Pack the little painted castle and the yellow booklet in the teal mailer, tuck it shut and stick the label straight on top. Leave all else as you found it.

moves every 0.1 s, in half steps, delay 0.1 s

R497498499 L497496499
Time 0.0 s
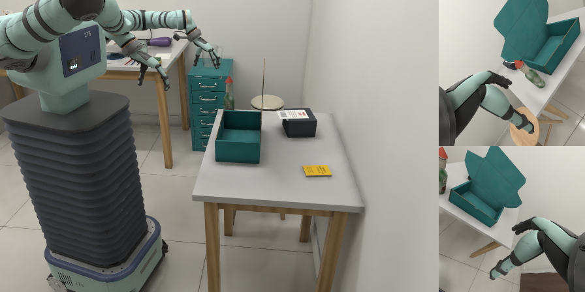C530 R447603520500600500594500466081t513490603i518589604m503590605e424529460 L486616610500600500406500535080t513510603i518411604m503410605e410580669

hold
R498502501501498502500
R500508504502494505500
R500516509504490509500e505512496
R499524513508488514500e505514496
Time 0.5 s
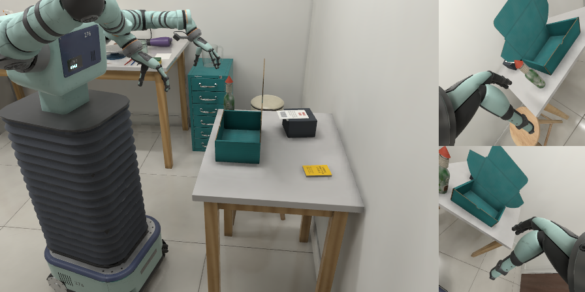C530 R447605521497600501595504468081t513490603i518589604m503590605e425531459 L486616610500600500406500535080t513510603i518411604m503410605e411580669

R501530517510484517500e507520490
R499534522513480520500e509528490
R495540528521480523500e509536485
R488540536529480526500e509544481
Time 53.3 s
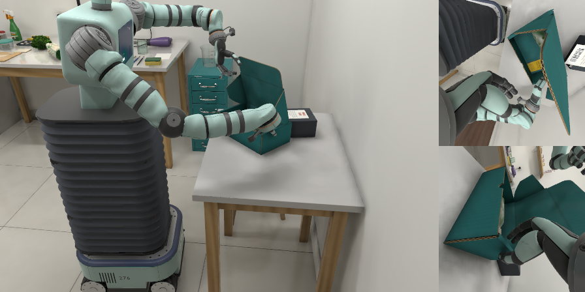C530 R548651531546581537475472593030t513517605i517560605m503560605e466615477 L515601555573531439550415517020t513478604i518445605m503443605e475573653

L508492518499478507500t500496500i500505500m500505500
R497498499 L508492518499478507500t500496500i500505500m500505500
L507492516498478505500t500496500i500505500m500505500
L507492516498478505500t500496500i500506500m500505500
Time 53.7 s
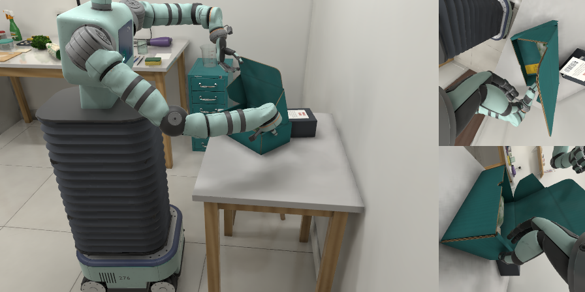C530 R548651531546581536476472593030t513517605i517560605m503560605e466615477 L518600560581534452550418527010t513473604i518451606m503449605e475571654

L509492516496478506500t500496500i500506500m500505500e500500500
L515494513496480506500t500496500i500505500m500505500e501504497
L522498510498482505500t500495500m500505500
L530506500t499495500
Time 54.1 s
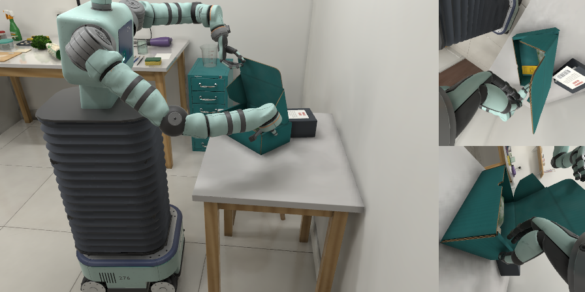C530 R548651532546581536476472593030t513517605i517560605m503560605e466614477 L521599563586537464549421537000t513469605i518457606m503455605e475571654

L532512488500496500500t499495500
L520508491t500493498i499506498m500503499
L505500496t502486494i498511496m501505498
Lt502488495i499509496
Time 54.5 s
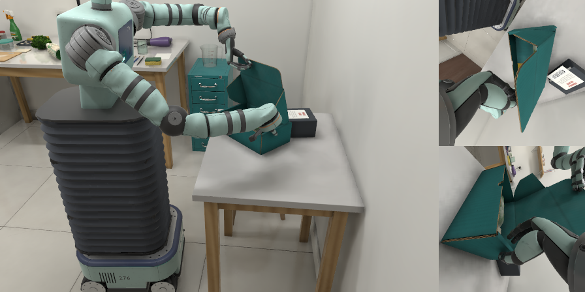C530 R549652531546581537476472593030t513517605i517560605m503560605e466615477 L527602562587537467548422539000t512465605i518458606m503458605e477572651

Lt502492497i500506498m500502499
Lt501498499i501502499m499500500
L498498501
L497500499501500497500t500498499
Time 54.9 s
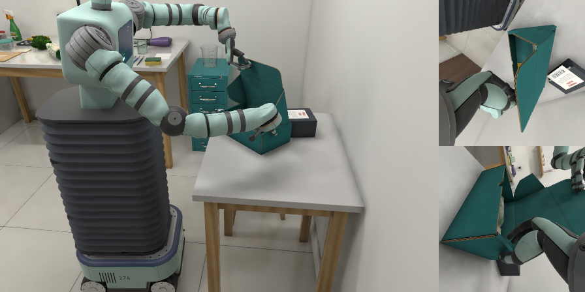C530 R548651532546581536476472593030t513517605i517560605m503560605e466615477 L527601562587537467548422539000t512464604i518458605m503459605e477572651

L494500496504500494500m501500500
L491500495506500493500t501497499
L491500495508500492500
L491502495508500492500m500501500
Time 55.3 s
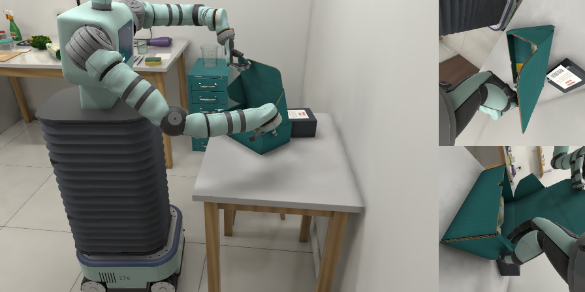C530 R548651532546581537476472593030t513517605i517560605m503560605e466615477 L526602562588535468546419537000t512466604i518460605m504459605e477572650

L491502495505500491500
L493502494505500491500i500499500
R498496501 L491502495508500492500
L491502495508500492500
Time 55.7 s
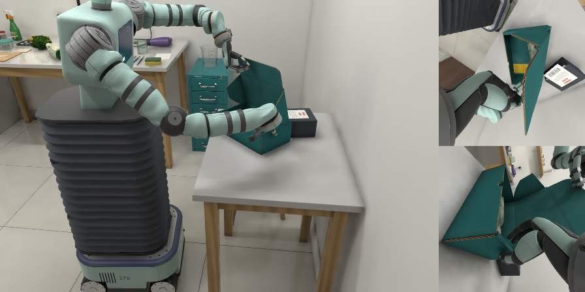C530 R548651531546581536476472593030t513517605i517560605m503560605e466615477 L525603560590531470540415533000t512467604i518460605m504460605e478573649

L491504495507500490500
L491504495507500490500
L491504495507500490500t500497498
L491504495509500490500
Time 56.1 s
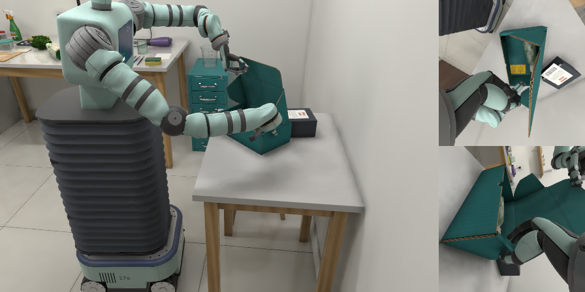C530 R548651532546581537476472593030t513517605i517560605m503560605e466614478 L524604559592527471535410528000t512467604i518460605m504460605e479573647

L491506495509500490500t500496498
L491508495509500490500
L491508495509500490500
L491508495509500490500
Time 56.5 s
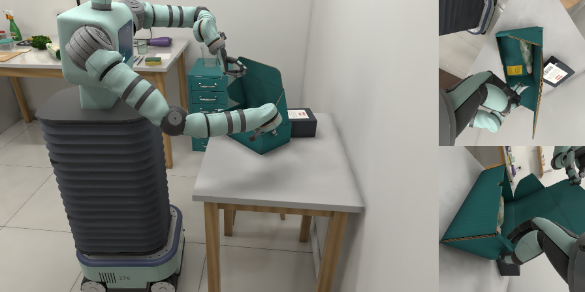C530 R548651532546581537476472593030t513517605i517560605m503560605e466614478 L522606558594520473527406521000t511467604i518460605m504460605e480575644

L491508495510500487500
L491508495510500487500
L492510497509500490500
L492510497509500490500
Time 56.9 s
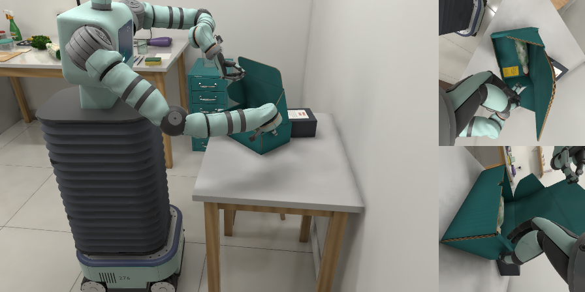C530 R548651532546581537476472593030t513517605i517560605m503560605e466614478 L521608557595514474519403515000t511467604i518460605m504460605e481577641

L492510497510500487500
L494510496510500487500
L494512496510500487500i501499500
L495512498510498487500
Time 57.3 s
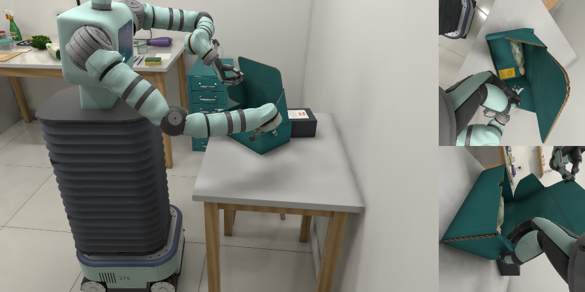C530 R548651532546581536476472593030t513517605i517560605m503560605e466614478 L520611556596508474510401508000t511467604i518460605m504460605e482579638

L495514498510500487500
L495514498510500487500
L496514500511500486500
L496514500511500486500
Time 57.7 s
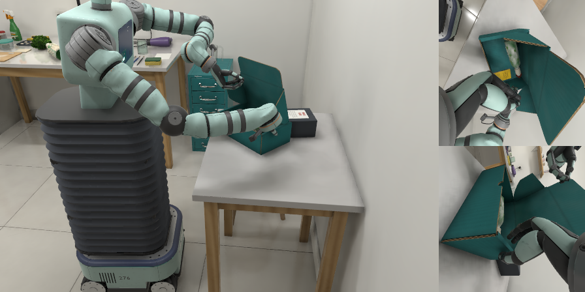C530 R548651531546581537476472593030t513517605i517560605m503560605e466614478 L520614556597500475500400501000t511467604i519460605m504460605e482583635

L496514502510500487500
L498516501510500487500
L501516502510500487500
L502516504510500489500
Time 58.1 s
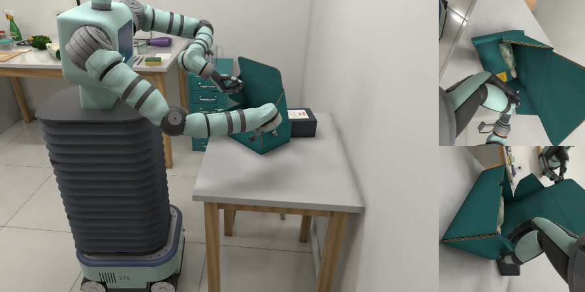C530 R548651531546581537476472593030t513517605i517560605m503560605e466614478 L520618556596492475490401492000t511467604i519460605m504460605e482587633

L502516504510500489500i500499500
L502518504510500487500
L502518505510498487500
L503516507510500487500
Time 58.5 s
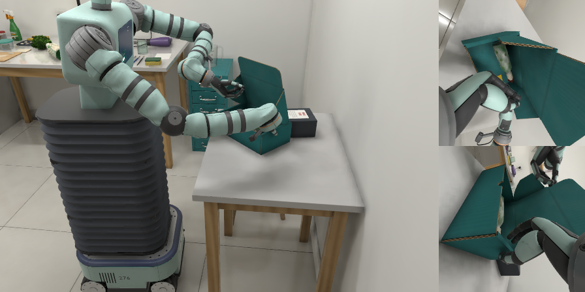C530 R548651531546581537476472593030t513517605i517560605m503560605e466614478 L521623557595484474479403484000t511467604i519460605m504460605e481591631

L506514508510500487500
L508514508510500487500
L509516509510500489500
L509514511509500490500
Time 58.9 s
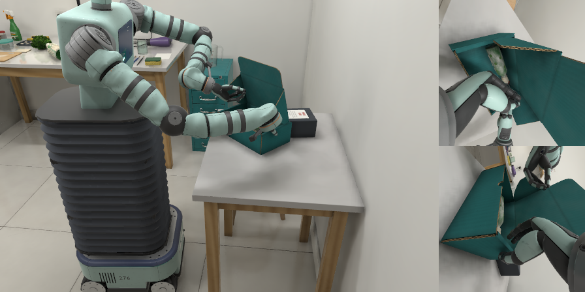C530 R548651531546581537476472593030t513517605i517560605m503560605e466614478 L523626558593477472470407477000t511467604i518460605m504460605e480593630

L509512511509500490500
L508510508507500490500
hold
hold
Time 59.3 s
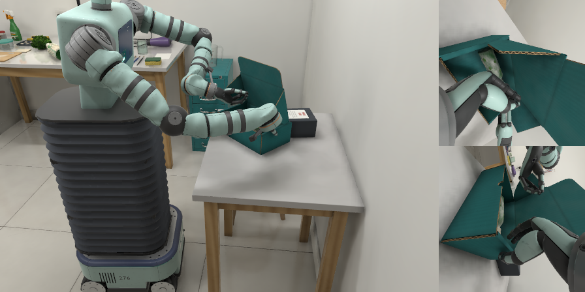C530 R548651532546581537476472593030t513517605i517560605m503560605e466614478 L525629560591472471464411471000t511467604i518460605m504460605e480594629

hold
L496498500499500503500t501499500i501496501m500497500
L495498498t500510501i501486503m500489501
L495496498499500503500t500523501i501473502m500472502
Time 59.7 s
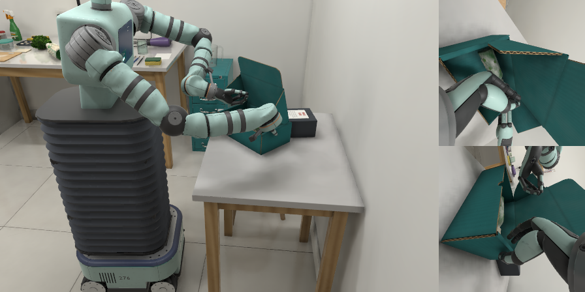C530 R548651531546581537476472593030t513517605i517560605m503560605e466614478 L524629560592473471465411472000t512468604i519458605m504456605e480594629

L495496498t500525500i501471500m500473500
L495496498496500502500i499480499
L492496497496500502500t501509499i499489498
L489496494496500506500t501503500
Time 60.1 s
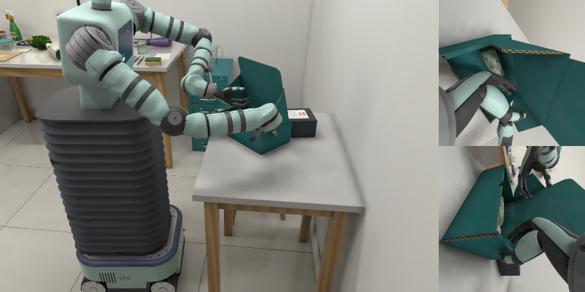C530 R548651531546581537476472593030t513517605i517560605m503560605e466614478 L523629559592474471466410473049t512492604i519430606m504430605e480594629

L485494491493500510500i499499499
L484494488491500510500
L484496488491500510500t500499500
L482494488491500510500
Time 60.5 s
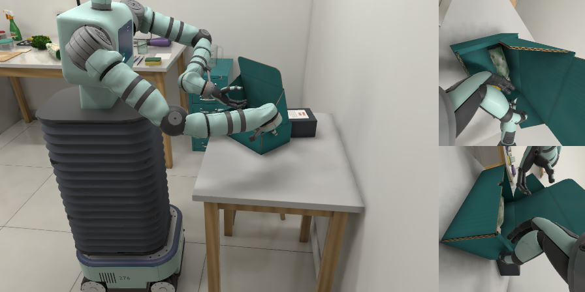C530 R548651531546581537476472593030t513517605i517560605m503560605e466614478 L521629557594480473473406479051t512493604i518429605m504429605e480595629

L482494488493500510500
L482494488491500509500
L482494488490500511500
L482488488489500514500
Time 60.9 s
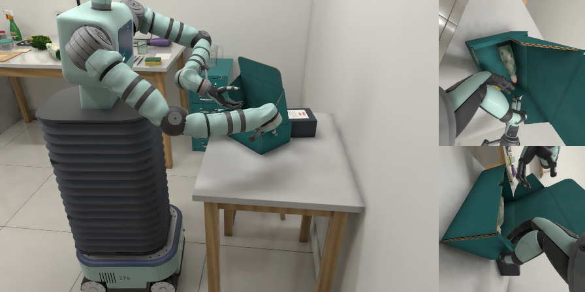C530 R548651531546581537476472593030t513517605i517560605m503560605e466614478 L517629554595485474481403485050t512492604i518429605m504429605e479596628

L484482489486500517500e505486502
L487474490484500523500
L489466494481500526500
L491460495479500527500
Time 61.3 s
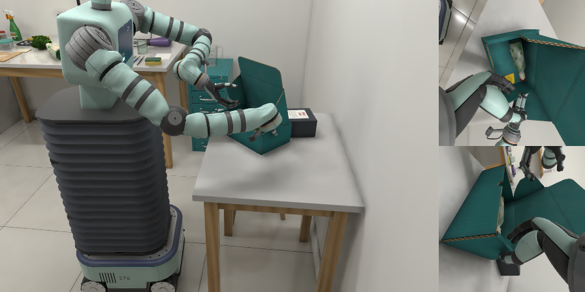C530 R548651531546581537476472593030t513517605i517560605m503560605e466614478 L514624552597498475498400498050t512492604i518429605m504429605e480592630

L491458495479500527500
L491458495479500527500
L494458496478498525500
L497458499478494525500
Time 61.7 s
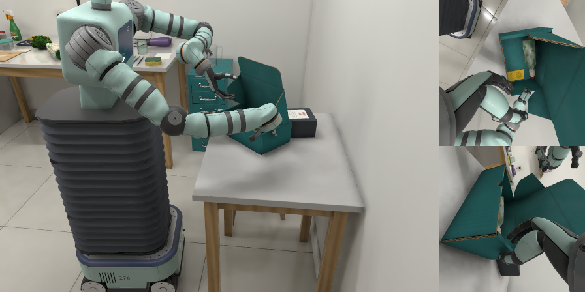C530 R548651532546581537476472593030t513517605i517560605m503560605e466614478 L513616551596514475518403514050t512492604i518429605m504429605e481586634

L503454503481490526500
L509452505483486525500
L514452507485482524500
L515452509486480524500
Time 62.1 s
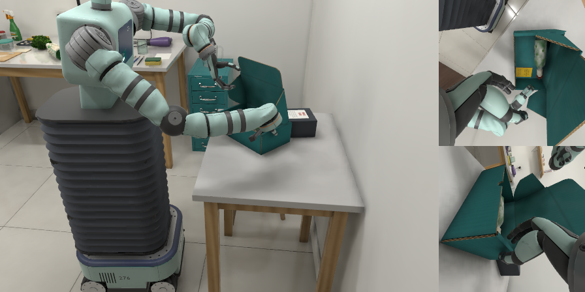C530 R548651532546581537476472593030t513517605i517560605m503560605e466614478 L514608552594528481532410528050t512492604i518429605m504429605e482581635

L518456512486480524500
L523468516483482525500
L525480522480484524500
L529494526479486521500
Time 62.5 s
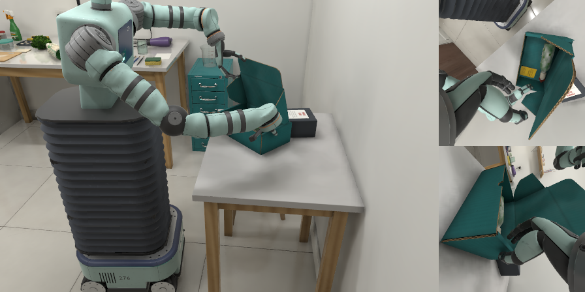C530 R548651531546581537476472593030t513517605i517560605m503560605e466614478 L520601555589545490544423546050t512492604i518429605m504429605e482574639

L532502527478488519500
L528502525481492517500
L519502518486494513500
L509504509t503497501
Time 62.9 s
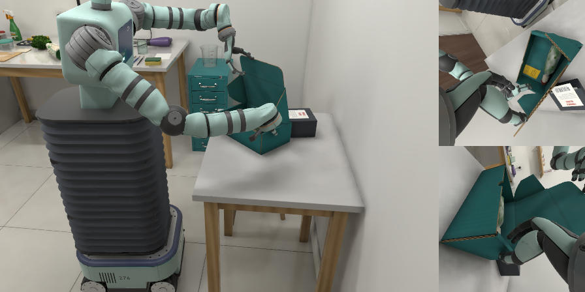C530 R548651532546581536476472593030t513517605i517560605m503560605e466614478 L525601560583555489549437560054t508496604i518429605m504429605e480577644

L503502503t506494501
Lt508493501
Lt508492501
L498504501499500503500t509490501
Lt510489501
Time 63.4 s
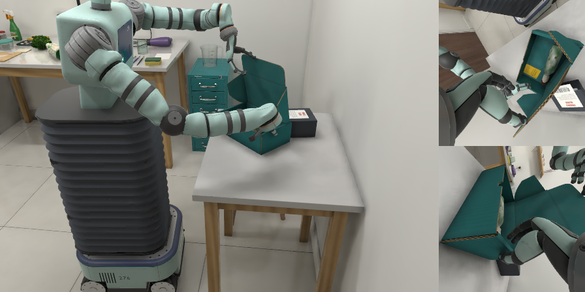C530 R548651531546581537476472593030t513517605i517560605m503560605e466614478 L526601561583555489549438561055t508497604i518429605m504429605e480577644

Lt511489500
Lt511488500
Lt512488500
L501506502t513487500
hold
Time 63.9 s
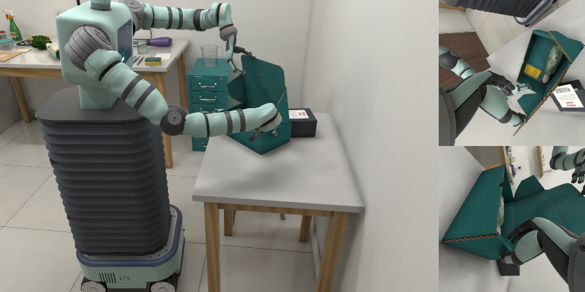C530 R548651531546581537476472593030t513517605i517560605m503560605e466614478 L526601561583555489549438561053t508495604i518429605m504429605e480577644

R500498500499498498500t500504500i500496500m500497500 L497504503t514490500i500497500m500497500
R500498500497494497500t500506500i500495500m500495500 L485490505t515490500
R497498499495492498500t500506500i500495500 L469476509497498503500
R496498500495490498500t500505500i500494500m500495500 L461468522492490508500t512493500
R496496500494490496500t500505500i500495500m500495500 L458468534490482513500t504498500
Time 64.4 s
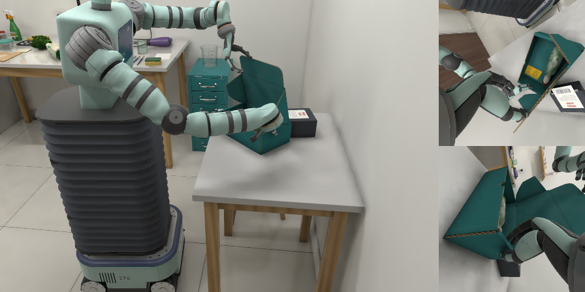C530 R548652531545581537471475592020t513523605i517556605m503556605e468613478 L522598562582556489549439562048t521487604i518426605m503427605e479573648

R495496498491490495500t500505500i500494500m500495500 L461472539488476516500t493506500
R497498497492488497500t499500500i500494500m500495500 L466476541486474517500t490508500
R497500497494488496500i500494500m500495500 L472480545484474518500t491508500
R497500497494490496500i500494500m501500500 L476482550484474518500e468494545
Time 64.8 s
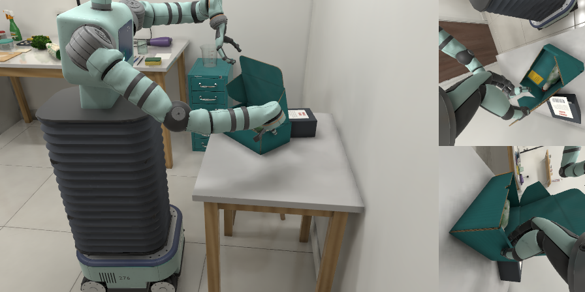C530 R548652531545582536462480590012t513525605i517549606m503551605e470611479 L514593571576565497543452576052t516492605i518426605m503427605e473569657

R497500497492490497500t500502500i500495500m500499500 L478484554487476519500e466496546
R497500497492488497500t501510498i500495498m500497499 L481488555487476519500
R496500495494488496500t502518494i499491495m500494497 L488494551486474517500
R496500495494490496500t502519493i499489494m500493497 L493500549486476517500
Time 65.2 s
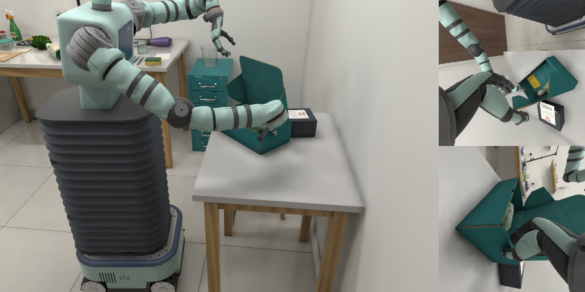C530 R548653530544582536454486588007t513527605i518545606m503549605e472609480 L509590583566575503533467589056t513495605i518426605m503427605e464567668

R497500497492490497500t502514495i499490495m500495498 L498510545485476520500
R497500497492488497500t502514495i500489495m500494498 L503518540485476520500
R496500495494490496500 L507524534485476520500
R496500495494490496500t502515495i500488495m501494498 L511530530485476520500
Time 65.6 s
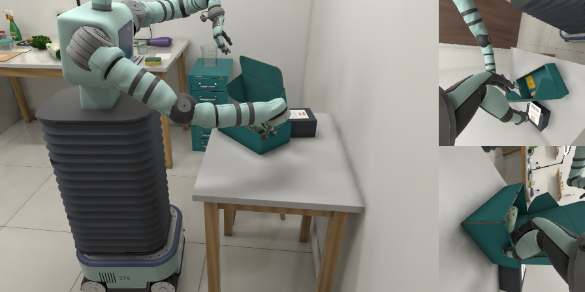C530 R548653530543583535446492584005t512529604i517546605m503548605e473607482 L509594593554584504519483597056t513495605i518426605m503427605e456568674

R495502494492488497500t502517494i499487495 L514532527487476519500
R495504494492488497500t502519492i498485493m501494497 L515534524487476519500
R497504493494490496500t502520492m500494497 L514534522487476519500
R497506493495492498500i497484493 L514532522487476519500
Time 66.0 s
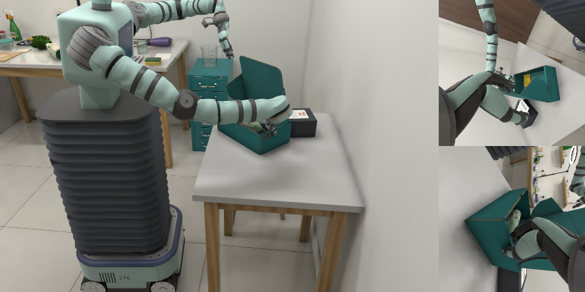C530 R548653530543583535439498579004t514529604i521545605m504547604e475604484 L512602600539592503502496600056t513495605i518426605m503427605e452572677

R495506494t500521492i494486494 L516530521486476517500
Ri496485493 L515528519486478517500
L513522514489482516500
L509516511493488510500
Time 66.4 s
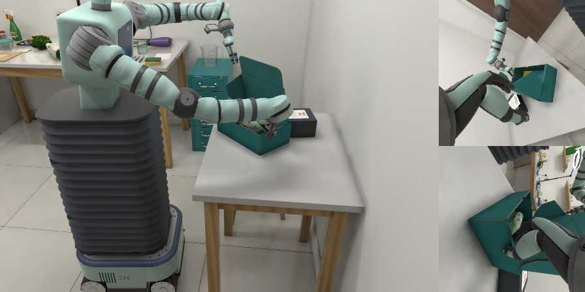C530 R547654529542584535437500578004t511530604i514546605m503547604e475604484 L515608604528596499487505599056t513495605i518426605m503427605e450575678

L502506505495494504500
hold
hold
hold
